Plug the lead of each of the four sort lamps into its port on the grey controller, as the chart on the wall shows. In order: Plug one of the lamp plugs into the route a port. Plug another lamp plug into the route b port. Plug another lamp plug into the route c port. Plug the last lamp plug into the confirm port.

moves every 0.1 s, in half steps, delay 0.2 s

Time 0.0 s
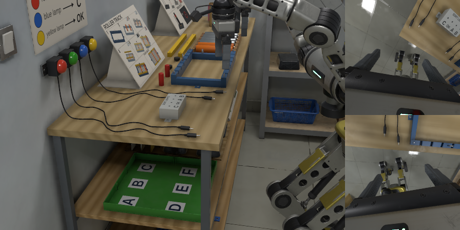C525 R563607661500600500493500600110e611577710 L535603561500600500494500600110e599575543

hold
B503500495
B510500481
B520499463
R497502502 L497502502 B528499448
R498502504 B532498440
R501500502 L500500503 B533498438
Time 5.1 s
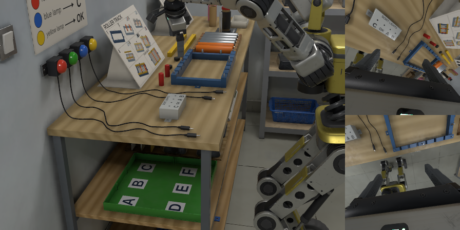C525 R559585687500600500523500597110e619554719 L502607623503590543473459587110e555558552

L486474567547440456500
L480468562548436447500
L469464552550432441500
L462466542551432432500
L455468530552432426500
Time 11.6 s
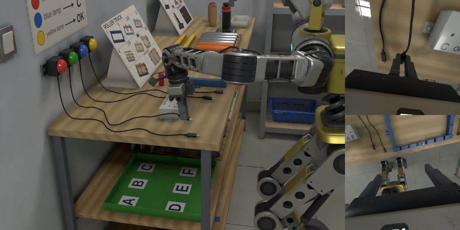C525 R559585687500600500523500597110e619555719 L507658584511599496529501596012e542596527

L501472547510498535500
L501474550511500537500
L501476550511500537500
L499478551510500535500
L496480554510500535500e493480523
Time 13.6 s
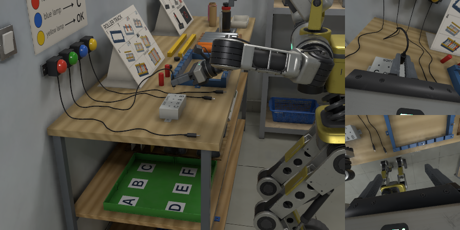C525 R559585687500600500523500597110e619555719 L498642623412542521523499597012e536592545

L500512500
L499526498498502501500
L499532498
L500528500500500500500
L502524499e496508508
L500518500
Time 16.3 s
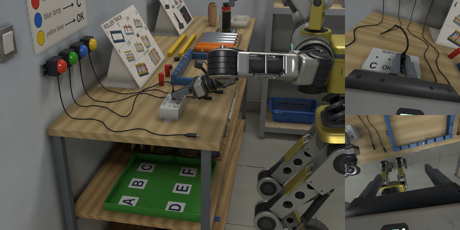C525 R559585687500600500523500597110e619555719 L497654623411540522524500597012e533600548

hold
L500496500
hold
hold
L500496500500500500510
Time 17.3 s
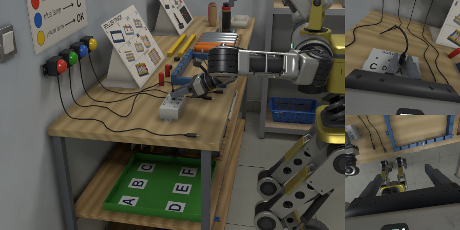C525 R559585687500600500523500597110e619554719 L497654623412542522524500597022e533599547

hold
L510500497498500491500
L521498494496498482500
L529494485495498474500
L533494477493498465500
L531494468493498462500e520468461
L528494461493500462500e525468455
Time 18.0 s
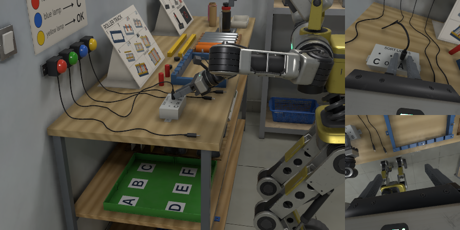C525 R559585687500600500523500597110e619554719 L501653621418553520523500597022e535596545

L521494453492500463500
L516496446492498463500
L512498440492498461500
L509496440492498461500
L507496438493498462500
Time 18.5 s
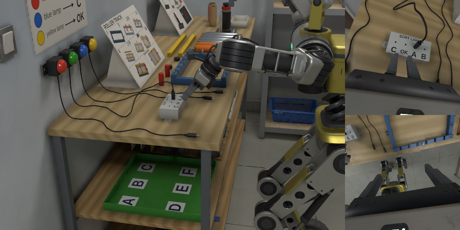C525 R559585687500600500523500597110e619554719 L508651609441580514522499598022e541589532

L506498437492498463500
L503500436492498463500
L502500438493498462500
L499502437493498462500e509504488
L497504438492498463500
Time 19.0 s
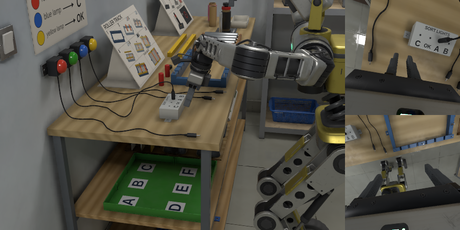C525 R559585687500600500523500597110e619554719 L509651592473596507520499598022e548591521

L496504442492498463500
L494506444490498462500
L493508449490500462500
L494510457492500463500
L495514471493498465500
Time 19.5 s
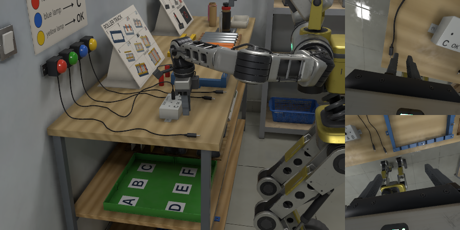C525 R559585687500600500523500597110e619554719 L508651575509600500518499598022e548593519

L495514481494498469500
L497512492494500477500
L499510498496500485500
hold
hold
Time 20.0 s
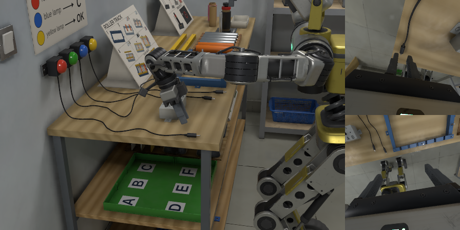C525 R559585687500600500523500597110e619554719 L507654568539592494517499599022e542596527

hold
L506516498500500500506e502496499
L512534496e502506493
L515540496
L516540498
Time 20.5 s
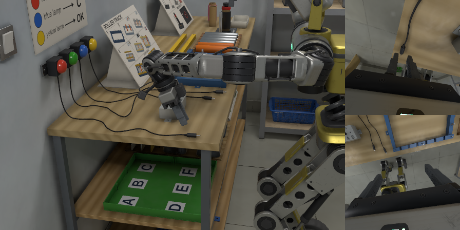C525 R559585687500600500523500597110e619554719 L508657568542591493517500599028e541596528

L514534499
L510526500
L506518498
L503512498
hold
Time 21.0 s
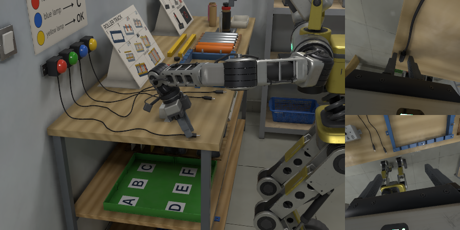C525 R559585687500600500523500597110e619554719 L511666567542591493517500599028e542600526

hold
L503502500499500498472
hold
hold
hold
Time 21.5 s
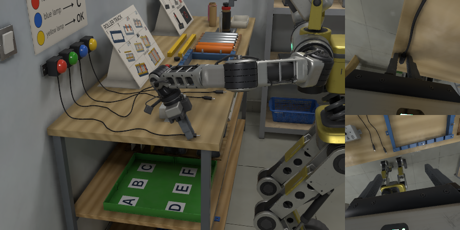C525 R559585687500600500523500597110e619554719 L512667567541591493517500599013e542601525

L502496499501500504500
L500486500503500513500
L499470506506500523500
L501458514506500531500
L500456526507502535500
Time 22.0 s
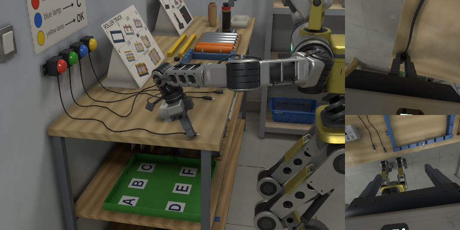C525 R559585687500600500523500597110e619554719 L512665567535593494517500599013e544600523

L500458538507502538500e522474483
L499464551508502537500
L498468560508502537500
L498470565508502537500
L499472570508502537500
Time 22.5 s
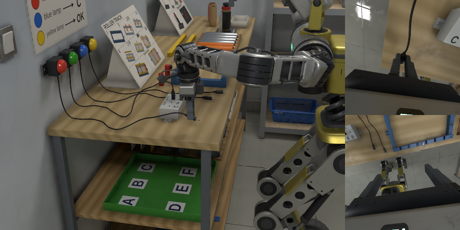C525 R559585687500600500523500597110e619555719 L512654577501600501518499598013e550594517

L497476571508500537500
L495478575508500537500e485472532
L494478576508502537500
L494480576507502538500
L492484575507502538500
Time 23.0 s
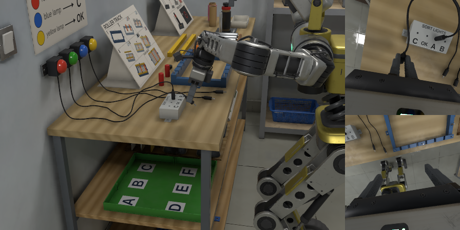C525 R559585687500600500523500597110e619555719 L511647597467594508520498598013e548588522

L488484573508502537500
L487486571508502537500
L485488568507502538500e476488567
L481490560507502538500e480492569
L476492554508502537500
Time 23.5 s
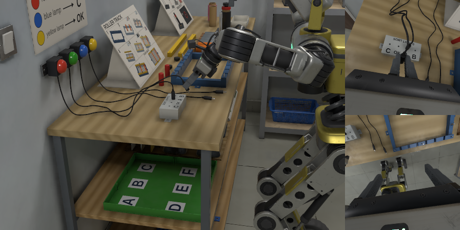C525 R559585687500600500523500597110e619554719 L508643618436576515522499598013e541584537

L473496544507502535500
L469498532507502535500
L472500519507502528500
L481500508505500519500
L488500501501500512500
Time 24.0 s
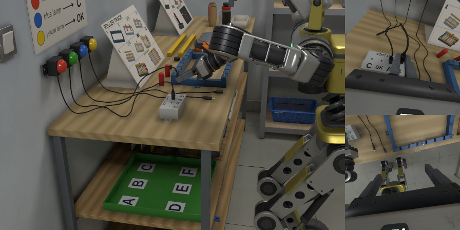C525 R559585687500600500523500597110e619554719 L501642630415549521524500597013e536585553

L496500501
hold
L500500500501500502500
L500500500
hold
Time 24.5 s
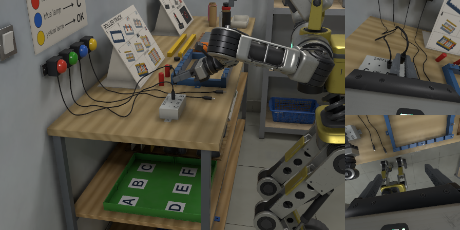C525 R559585687500600500523500597110e619554719 L499642631412543521524500597013e535588555

hold
hold
hold
hold
L500510500e499500506
L502522499e497506510
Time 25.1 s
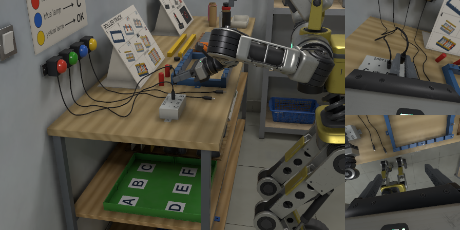C525 R559585687500600500523500597110e619554719 L499642631412542521524500597013e535588555

L500528500
L500528500
L500524500
L500518500
L500514500
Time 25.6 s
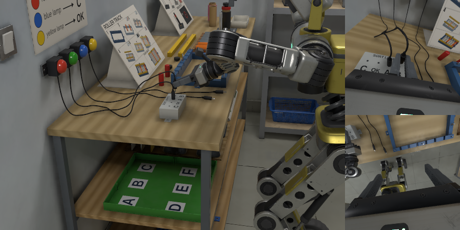C525 R559585687500600500523500597110e619555719 L499647630412542521524500597013e534590556

L500512500
L500512500
L500512500
L500510500
L500508500499500498500
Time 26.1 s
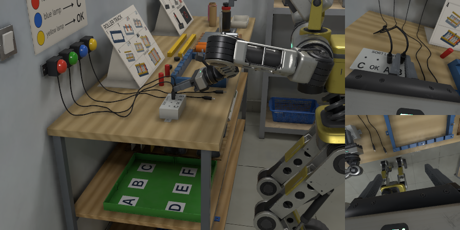C525 R559585687500600500523500597110e619554719 L499651630412542521524500597013e533593557

hold
hold
L500514500
L500522500
L500524500e498508507
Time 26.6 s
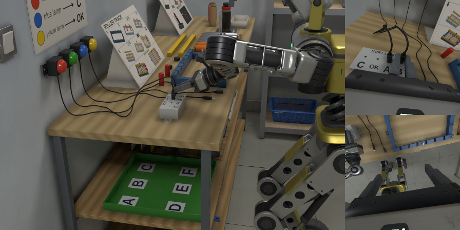C525 R559585687500600500523500597110e619554719 L499652630412542521523500597013e533594558

L500528500e498508507
L499528498
L499524498
hold
hold
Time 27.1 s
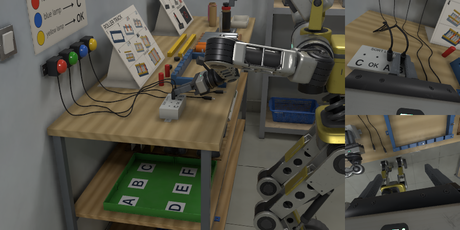C525 R559585687500600500523500597110e619555719 L499654630411540521523500597013e532595559

L499516498
L497510500
L497504500
L500500500
L500498500
L500496500
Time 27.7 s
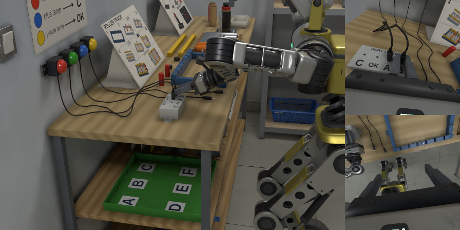C525 R559585687500600500523500597110e619555719 L499654630412541521524500597013e532595558

hold
hold
L500496500500500500510
hold
hold
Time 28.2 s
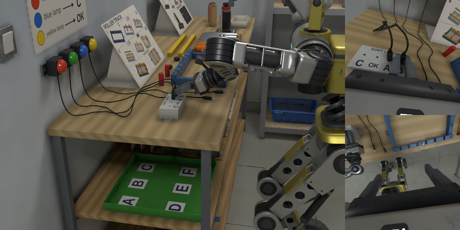C525 R559585687500600500523500597110e619555719 L499654631412543521524500597013e533595558

hold
hold
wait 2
L509500498497500492500
L518498496494502482500
L525496496492502473500e509470485
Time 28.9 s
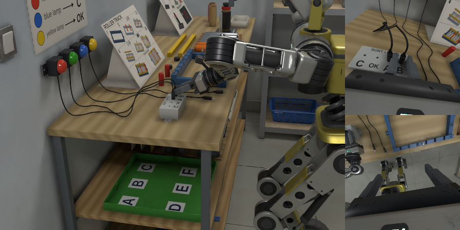C525 R559585687500600500523500597110e619555719 L499654630412543521524501597023e533594558

L529496495490502467500e512466486
L532494498489502463500e511470489
L532494503489502463500e509476493
L533494507489502463500e507480499
L533496510489502463500e504486505
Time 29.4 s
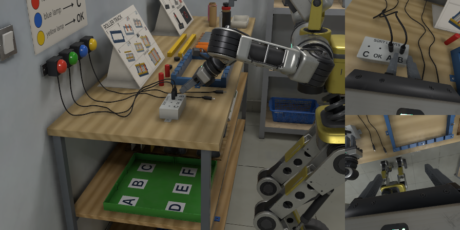C525 R559585687500600500523500597110e619555719 L507652630429568518526502597023e535588554

L533496513489502463500e501490512
L532498515489502463500
L530498519489502463500
L529500521489504463500
L527500522489504463500
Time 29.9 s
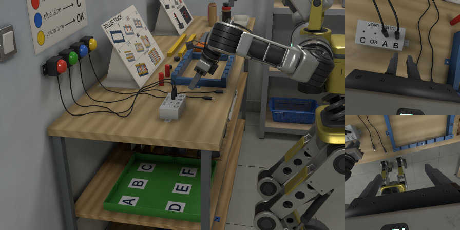C525 R559585687500600500523500597110e619555719 L516651633457590510529503596023e536584557

L524500524489502463500
L523502526489502463500
L523502526488502466500
L519504524488502466500
L516508523489502463500
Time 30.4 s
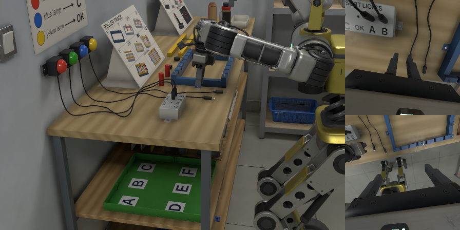C525 R559585687500600500523500597110e619555719 L523651640491600500533503594023e534588567

L512510521489502463500
L509512518488502466500
L504514512490502467500e505528549
L501516507492502471500
L500514503493502478500
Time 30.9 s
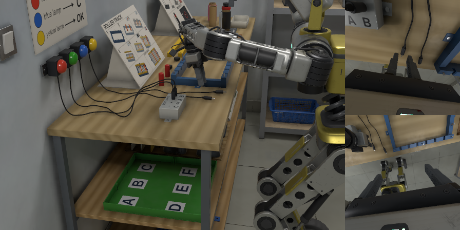C525 R559585687500600500523500597110e619555719 L527653645525596489536501593023e534596581

L500508500496502485500
L500504500498500494500
L500502500499500498500
hold
hold
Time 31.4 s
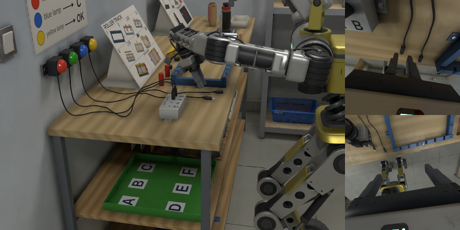C525 R559585687500600500523500597110e619554719 L527655646539591484537500593023e535602589

L506516498500500500506
L512532496
L513540495
L513538495
L512534496
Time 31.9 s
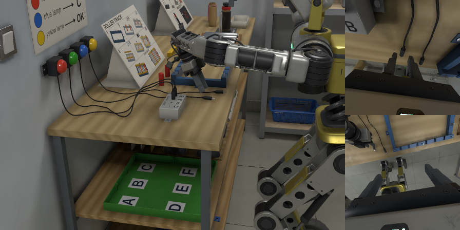C525 R559585687500600500523500597110e619555719 L528660645540590484537500593029e535604588

L509526495
L508518497
L503512498
hold
L500504500
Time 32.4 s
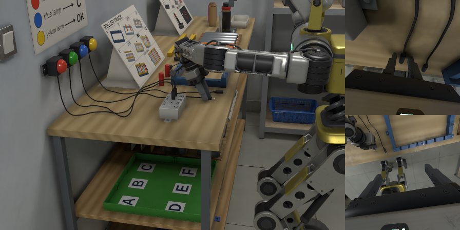C525 R559585687500600500523500597110e619555719 L531667644540590484537500593029e533608585

hold
hold
L500504500500500500472
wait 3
L500498500502500506500
L500488500504498515500e498470481
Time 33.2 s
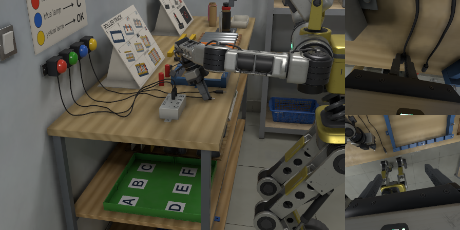C525 R559585687500600500523500597110e619555719 L531667644540590484537500593013e533608585

L499472496507498522500
L497460492509498528500
L490456485512498534500
L484458477510498535500
L480462468510496535500
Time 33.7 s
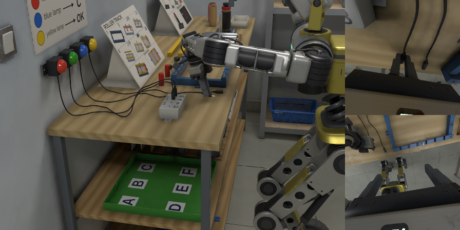C525 R559585687500600500523500597110e619555719 L531662643525596490536501593012e533600579

L476466463510496535500
L474470457512498534500
L469472453511498537500
L466474450511498537500
L466476450510498535500e519474434
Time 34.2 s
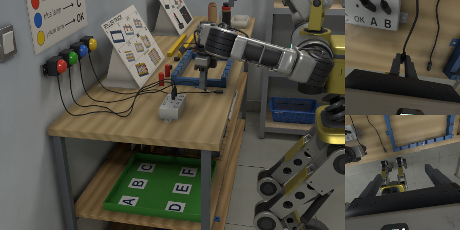C525 R559585687500600500523500597110e619555719 L525652634490600501532503595012e534588562

L465478452510498535500e521480436
L462480451510498535500e520490438
L459482451510496535500
L460484452511496537500
L459486458511498537500
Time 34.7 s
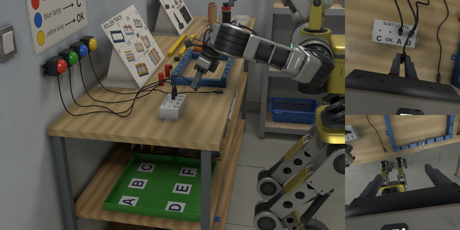C525 R559585687500600500523500597110e619555719 L515646620457590510530503595012e539583544

L458486462511498537500
L456490466511496537500
L456494473511496537500
L459496484510498535500e502522480
L461498492510498533500
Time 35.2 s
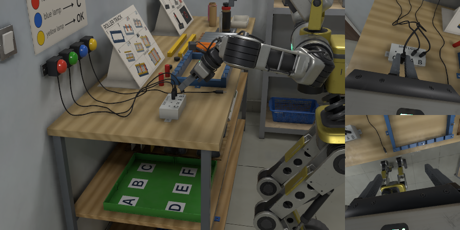C525 R559585687500600500523500597110e619555719 L503642609429568518526502597012e544587529

L469500499508498527500
L478500502505498519500
L488498501503500513500
L496500501
L500500500501500502500
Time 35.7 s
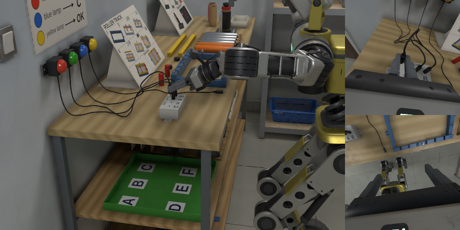C525 R559585687500600500523500597110e619555719 L494642607413545521523501597012e543594528

hold
L500500500
hold
hold
L502512499
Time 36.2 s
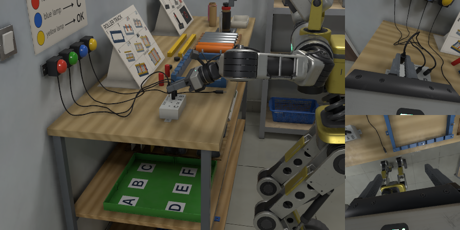C525 R559585687500600500523500597110e619555719 L494642607412542521524500597012e542594527

L502524499
L502528499
L500528500
L500524500
L500518500e497502505
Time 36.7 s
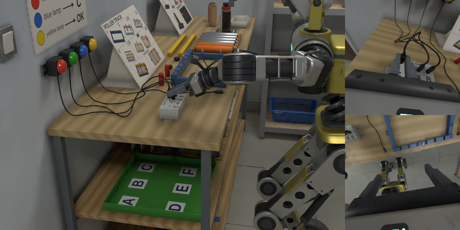C525 R559585687500600500523500597110e619555719 L494647607412542521523500597012e542597528

L500512500
L500510500
L500514500
L500514500
hold
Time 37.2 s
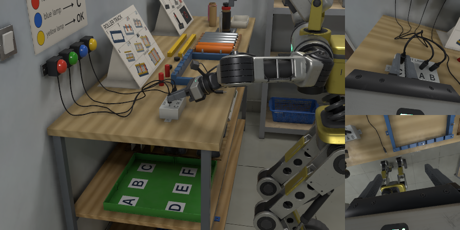C525 R559585687500600500523500597110e619555719 L494651607412542521524500597012e541599529

hold
hold
L500516500
L500522500
L500524500
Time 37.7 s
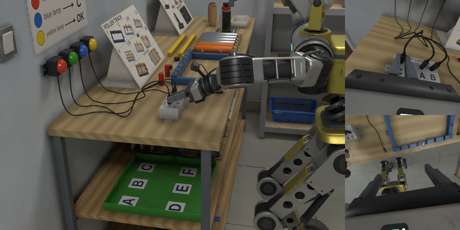C525 R559585687500600500523500597110e619555719 L494652607411541521524500597012e540600529

L500528500
L499530498
L500526500
hold
L500524500
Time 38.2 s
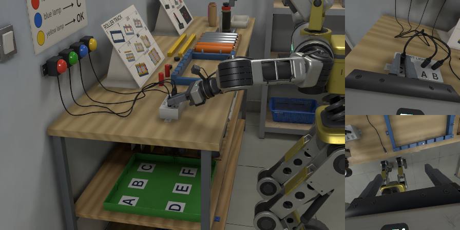C525 R559585687500600500523500597110e619555719 L494654607411540521523500597012e539602530

L499518498
L499510498
L500506500
L500502500
L500498500
hold
